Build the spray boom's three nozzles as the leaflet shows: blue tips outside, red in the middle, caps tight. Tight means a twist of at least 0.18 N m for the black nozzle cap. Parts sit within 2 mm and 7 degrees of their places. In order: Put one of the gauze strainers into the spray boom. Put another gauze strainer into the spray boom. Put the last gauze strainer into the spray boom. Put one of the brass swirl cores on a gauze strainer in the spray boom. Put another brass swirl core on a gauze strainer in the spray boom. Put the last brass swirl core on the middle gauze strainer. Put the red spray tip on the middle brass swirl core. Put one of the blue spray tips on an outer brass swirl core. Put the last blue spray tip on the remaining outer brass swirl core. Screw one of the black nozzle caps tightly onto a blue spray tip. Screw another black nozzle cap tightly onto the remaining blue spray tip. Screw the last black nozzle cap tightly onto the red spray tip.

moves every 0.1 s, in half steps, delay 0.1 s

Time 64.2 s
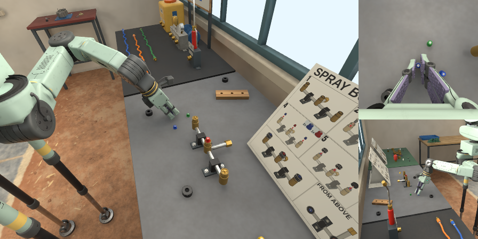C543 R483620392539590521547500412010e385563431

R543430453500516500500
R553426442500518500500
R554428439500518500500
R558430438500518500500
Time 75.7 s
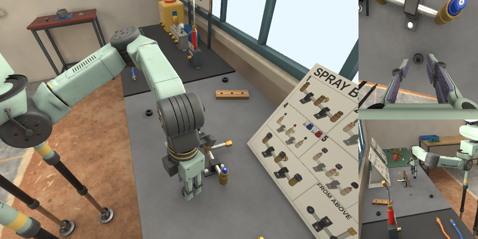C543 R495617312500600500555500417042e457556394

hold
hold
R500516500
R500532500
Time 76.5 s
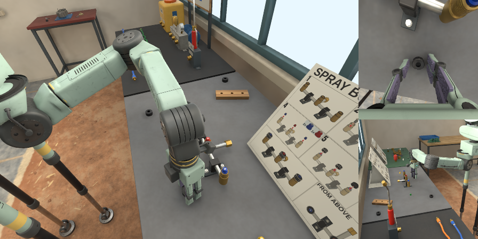C543 R495624312500600500555500417042e458559394

hold
hold
R500500500500500500460
R500500500500500500460
R500500500500500500460
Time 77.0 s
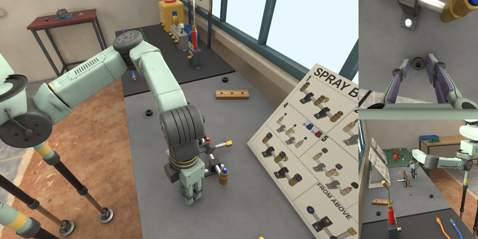C543 R495624312500600500555500417036e458559394

hold
hold
hold
hold
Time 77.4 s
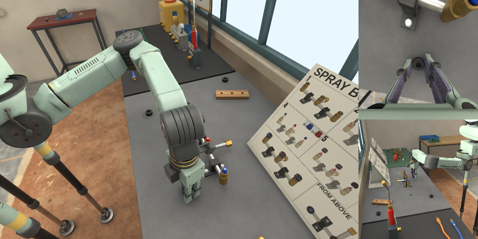C543 R495624312500600500555500417027e458559394

hold
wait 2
R500480500500496500500
R500458500500488500500
R500434500500468500500
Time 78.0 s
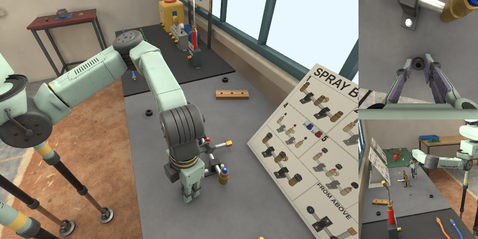C543 R495621312500600500557500418027e457557394

R502422499500448500500
R507414501500438500500e489456490
R516420502501438502500e501482487
R539434505501438502500e509490481
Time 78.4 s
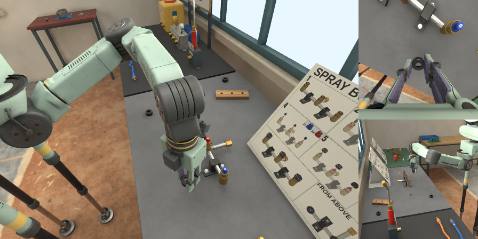C543 R496604312501600499583499444027e455549393

R560450509501438502500e510482474
R576474510500438500500e512482468
R579494512502440499500e514490468
R575506511501446497500e518498471
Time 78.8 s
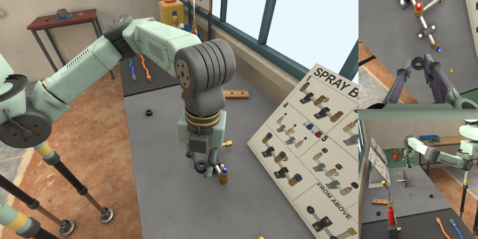C543 R509596314499600500599501487027e458546386

R563512510501454497500
R537522506501470497500
R516526502499484498500
R504518500
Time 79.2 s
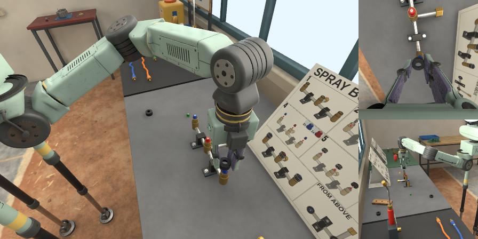C543 R520599316500600500599500515027e461547383

hold
hold
hold
R500512500502488499500
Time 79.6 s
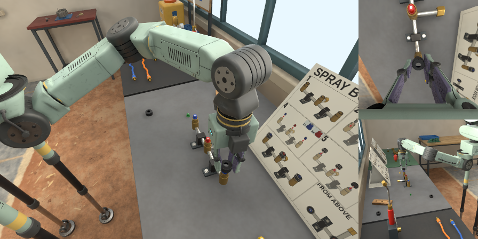C543 R520600316500600500599500517027e461547383

R498522501502476499500
R498522501500470500500
R501518502498472501500
R501514502500482500500
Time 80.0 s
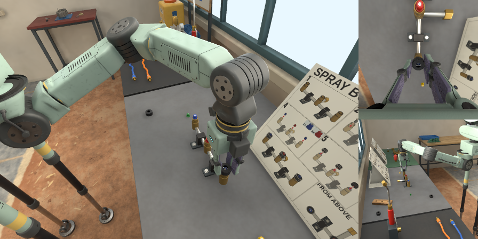C543 R520604316500600500594500535027e461547384

R500510500500492500500
R500508500
hold
hold
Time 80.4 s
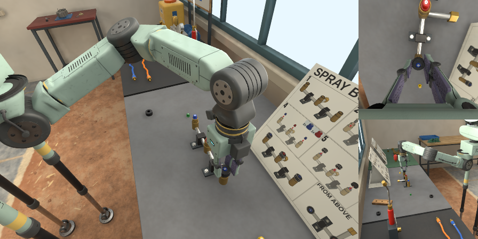C543 R520606316500600500592500538027e461548384

R500502500500544500500
R500502500500588500500
R500502500500606500500
R500502500500608500500
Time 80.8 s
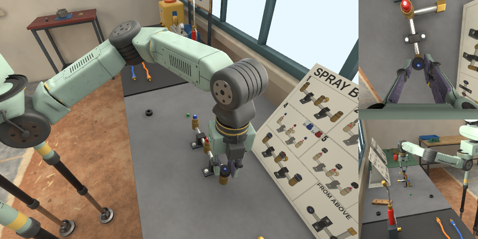C543 R520606316500600500600500491027e461551385

R500502500500610500500
R500502500500610500500
R500502500500610500500e508528503
R500502500500610500500
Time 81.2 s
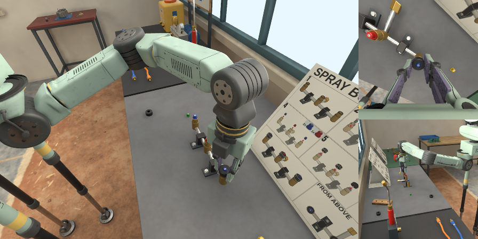C543 R520606316500600500564500423027e463555385

R498502501500610500500
R498502501500608500500
R498502501500608500500
R498502501500608500500
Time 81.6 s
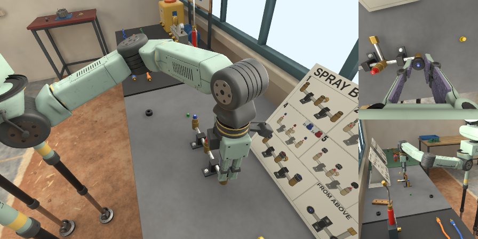C543 R521606316500600500490500401027e464559385

R498502501500606500500
R498502501501608502500
R498502501501606502500e503504497
R499502503500608500500e498492501
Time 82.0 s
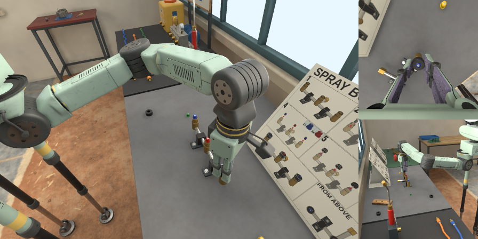C543 R521606316500600500423500436027e465562385

R497502503500608500500
R499502503500608500500
R499502503502608499500
R499502503502608499500e497490499
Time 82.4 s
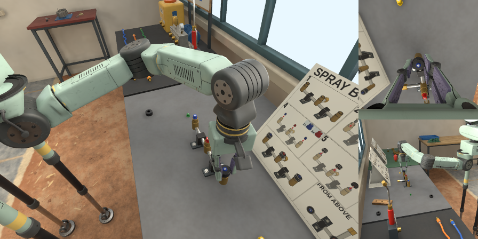C543 R520606316500600499400500509027e465562385

R499502503500606500500
R499502503500608500500
R500502504502608499500
R499502503500606500500
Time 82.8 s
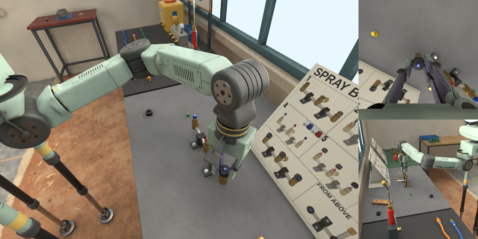C543 R520606316500600500435500576027e465562385

R501502502500608500500e496486502
R501502502500608500500
R502502504500606500500
R502502504500606500500
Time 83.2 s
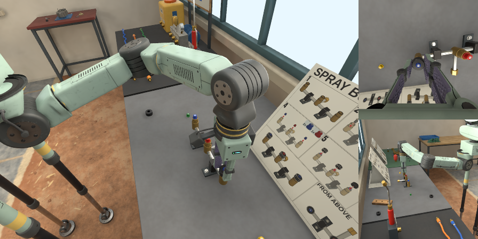C543 R520606316500600500509500600027e465562385

R501502502500606500500
R501502502500600500500
R501502502500564500500
R501502502500524500500
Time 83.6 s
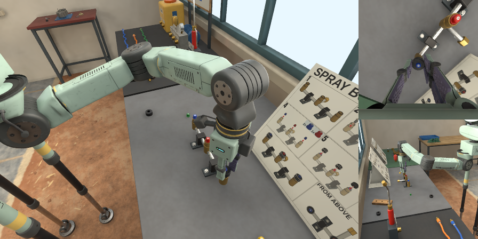C543 R520606316500600500567500574027e465564385

hold
hold
R501502502500492500510
R501502502500478500500
R500500500500442500500
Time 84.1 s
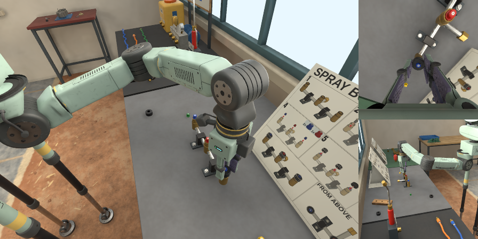C543 R520606316500600500566500575030e465564385

R499498498500408500500
R500498500500390500500
R501500502500388500500
R500500500500388500500
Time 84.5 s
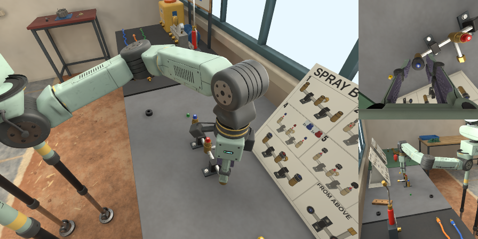C543 R520606316500600500506500600037e465561385

R499500498500388500500
R500500500502386499500
R501500502500388500500
R500500500500388500500
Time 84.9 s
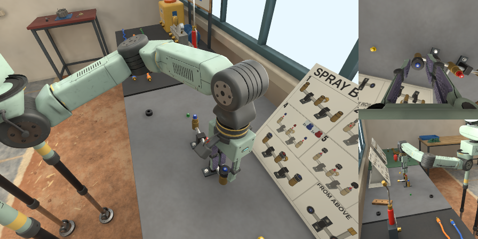C543 R520606316500600500430500572037e463557385

R500500500500390500500
R501500497500388500500
R500500500500388500500
R500500500500388500500e488470498
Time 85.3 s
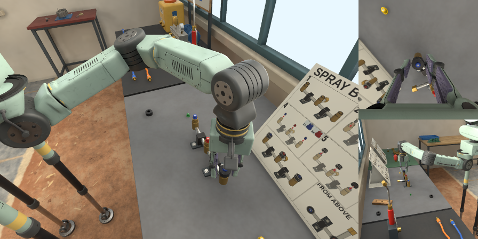C543 R520606316500600500400500499037e462553385

R500498500500388500500
R500498500500386500500e496488500
R500500500500388500500e501504502
R500502500500386500500
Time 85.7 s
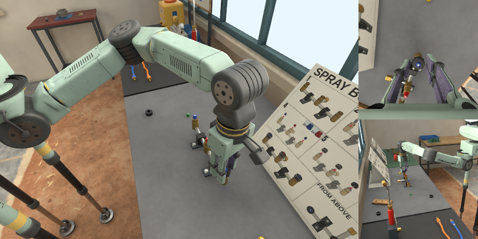C543 R520606316500600500432500426037e461550384

R500502500500386500500e498498501
R500498500500386500500e501504502
R500500500500386500500
R500500500502386499500e502504499
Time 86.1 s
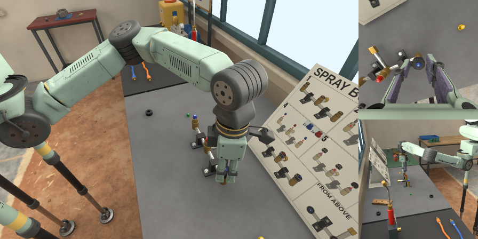C543 R520606316500600499508499400037e461549384

R500500500500386500500
R500500500500388500500e499494498
R501500502500386500500e504504498
R499500498500386500500
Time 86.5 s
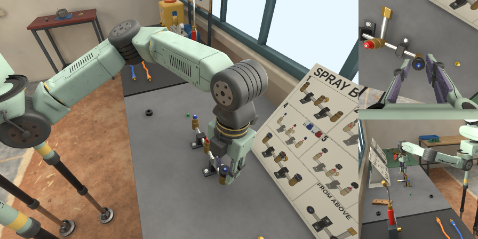C543 R520606316500600500578500438037e461549384

R500502500500386500500e498492496
R500498500500388500500
R500498500500396500500
R500500500500434500500
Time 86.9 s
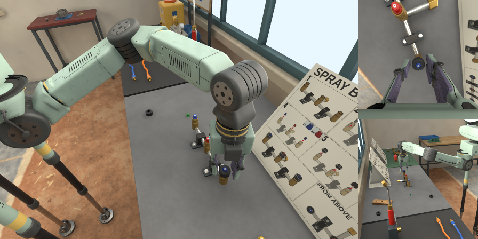C543 R520606316500600500599500515037e460546383

R500500500500474500500
hold
hold
R500500500500508500463
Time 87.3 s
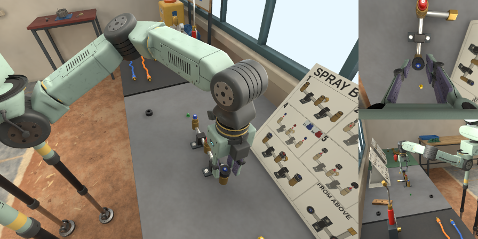C543 R520606316500600500594500535037e460545383

R500500500500522500500
R500500500500558500500
R500500500500592500500
R500500500500608500500
